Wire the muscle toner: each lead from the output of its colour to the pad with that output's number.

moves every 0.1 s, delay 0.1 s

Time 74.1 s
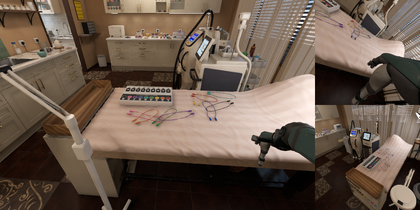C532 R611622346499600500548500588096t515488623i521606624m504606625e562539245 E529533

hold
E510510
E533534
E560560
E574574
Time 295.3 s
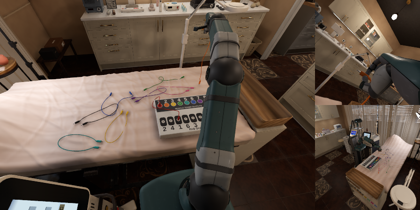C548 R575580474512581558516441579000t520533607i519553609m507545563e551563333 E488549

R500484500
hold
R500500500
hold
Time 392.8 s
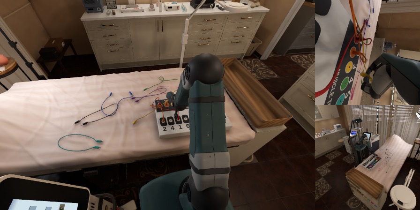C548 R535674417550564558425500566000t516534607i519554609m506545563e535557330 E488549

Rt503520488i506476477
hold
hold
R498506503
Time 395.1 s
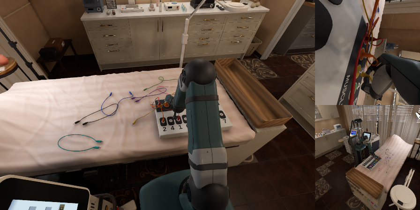C548 R533682420550564558424501565001t516534607i519554609m506545562e533565336 E488549

R496499492t502507496
R497500492t502506496i501490494
R498500494i501490494
Rt501505497i501491495
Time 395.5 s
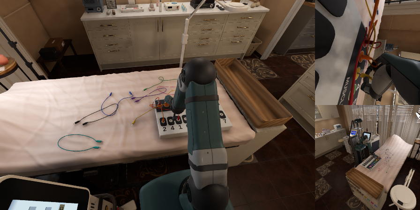C548 R532681418549564559423501564001t517533607i519554610m506545562e533563335 E488549

R499501498500500500500
Rm500500501
hold
hold
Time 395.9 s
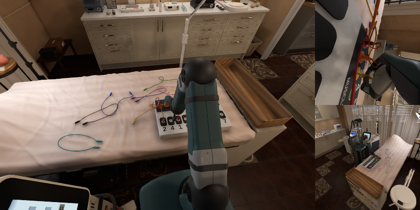C548 R532681417549564559423500564001t517533607i518554610m506545562e533563335 E488549

R498502497t501506496i502490494m500499501
R497502496t502512493i503486490m500499502
R497503497t503517490i505481486
R498505498t503518489i505480485m500501500
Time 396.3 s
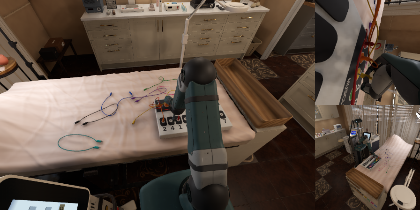C548 R531681417549564559423500564001t517533607i519554610m506544564e533563335 E488549

R499506498
R499506498
R499504498m500500499
R499504498
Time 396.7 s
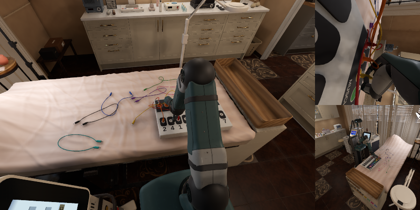C548 R531682417549564559423500564001t516533607i518554610m506545564e532564336 E488549

hold
hold
R500503499
R500501500t503513492i503487489m500500502
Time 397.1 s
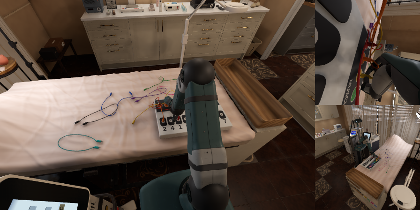C548 R531682417549564559423500564001t516534607i518554610m506545563e532564336 E488549

Rt502504497i501499495m500499504
R500500500499500500500t501497501i499509498m500499509
R500498500496502503500t501496500i499510499m500499507
R501495501493505506500t501495500i499510500m500500506
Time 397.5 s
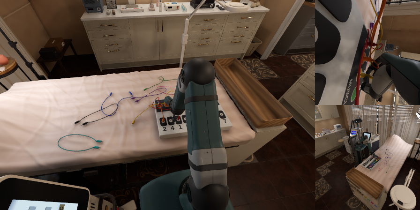C548 R531682417549565558423501564002t517534607i519557608m506544567e532564336 E488549

R503494501491507509500i499504500m500499503
R503494501490509510500t500499500m500500503
R503494501490510511500i500499500
R503495501491511511500t500501500i500499500m500500501
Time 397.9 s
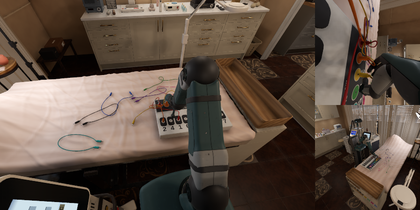C548 R532681417546577545430500571010t518529607i517565608m506543574e534560333 E488549

R502495501491511510500
R502496501492511510500
R501498500493512511500
R501499500493513511500
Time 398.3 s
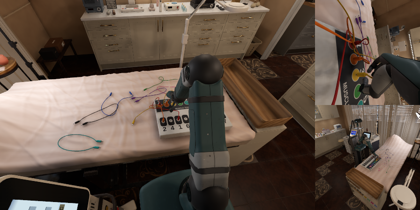C548 R533679416539588527442500582009t518530607i518565608m507543575e535558331 E488549

R501499500494513511500
R501499500495513510500
R500499501495513510500
R500499500496514510500
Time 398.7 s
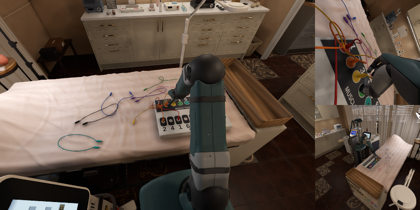C548 R533679416527595512459500591009t518530607i518565608m507543575e536558331 E488549

R501499500497514510500
R501499500498514510500
R501500500498514510500
R501500500498513509500
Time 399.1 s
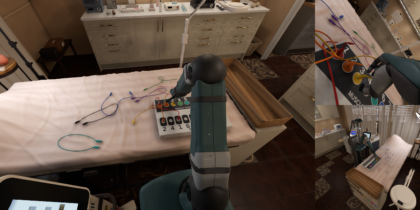C548 R532679415514599503479500598009t518530607i518565608m507543575e537558331 E488549

R500500499499511508500
R500500499500509507500
R500500500500505504500
hold
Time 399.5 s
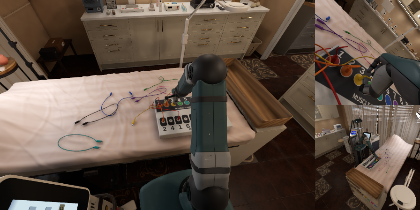C548 R532679415501600500496500600009t518530607i518565608m507543575e537558331 E488549

R500500500500500500500m499500500
hold
Rt500504500i501495500
R501500499500501500500
R502500499t500504500i501495500
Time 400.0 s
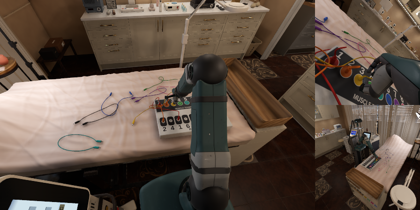C548 R532679415500600500498500600006t518532607i518563608m506543574e537558331 E488549

R502500500i500495500m501500500
Rt500502500i500495500
Ri500495500
R500501500t500502500i501495500
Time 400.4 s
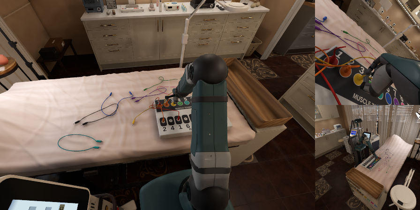C548 R533679415500600500498500600000t518535607i519556608m507543574e538558331 E488549

R500502500t500503500i501495500
R499503500i501495499
R498504499t500499499i500499499
R498506499500500500500t501509495i502491494m500500498
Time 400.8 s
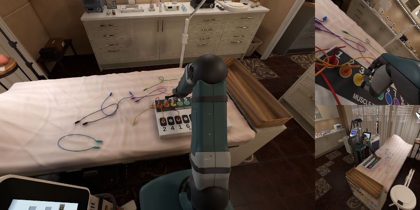C548 R532679415500600500498500600000t518536607i519553609m507543574e537558331 E488549

R499507499t502518489i503483488m500500497
R499508499t503524485i505479484m500500497
R500509499m500500497
R500511499i505479483m500500497
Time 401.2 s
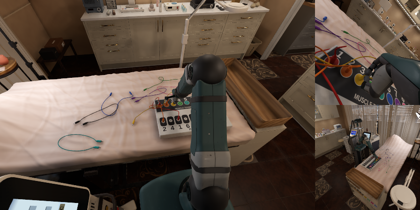C548 R532680416500600500498500600000t517536606i519553608m507543572e537559332 E488549

R500512499t504523485m500500497
R499513498m500500497
R500510498
Rm500500497
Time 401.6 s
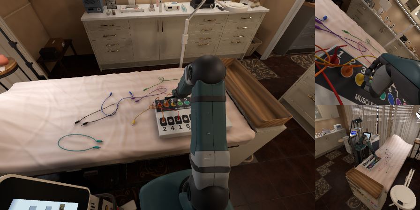C548 R532681416500600501498499600000t517536606i519553608m507544567e537560333 E488549

hold
Rm500500497
R500509498i505479484
R500505499t502516491i503486490m500500501
R500502499500500500500t501502498i500502497m499500506
R500501499t500492500i498514499m499499508
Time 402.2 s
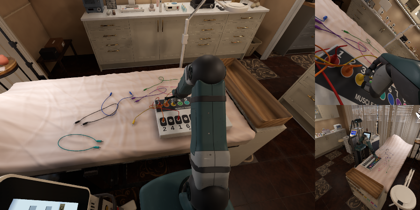C548 R532681416500600500498500600000t517536606i519553608m507544565e537559332 E488549

Rt500489502i498516500m500500504
Rt500487503m500500504
R500499501t500494501i499505501m500501504
R500497501m500501506
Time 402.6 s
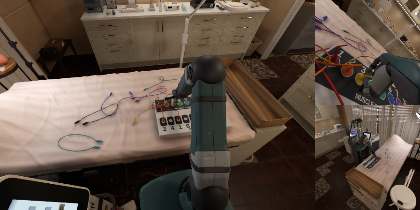C548 R532681415500600501498499600014t517527607i517568607m506543571e537559332 E488549

R500495500
R500491500
R499486500
R496480498500498499500m500500499
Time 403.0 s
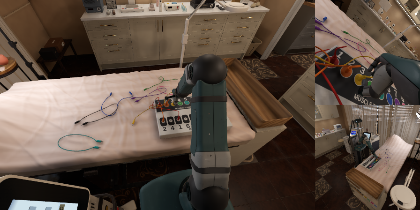C548 R532679415500600501498499600017t517525607i517569608m506544577e537558331 E488549

R492476496500496498500m500500498
R483473492500492496500
R474472488500488495500
R465480484501485494500
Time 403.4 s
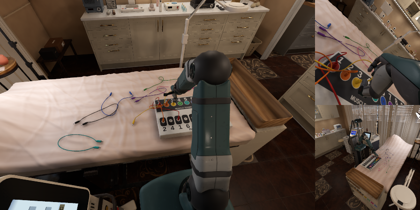C548 R528669413503600501491499600017t517525607i517569608m506544575e536552324 E488549

R458491481501483494500
R454498480501482494500
R454500480501483495500m500500499
R455500480502483495500
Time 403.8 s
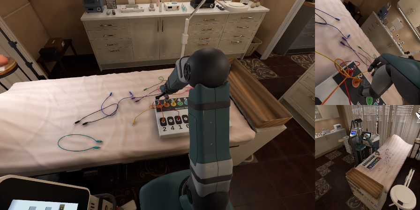C548 R512663406511599505467499594017t517525607i517569608m506544575e530547317 E488549

R455500480502483495500
R454500479502483496500
R453500479503483496500
R453500479504482496500
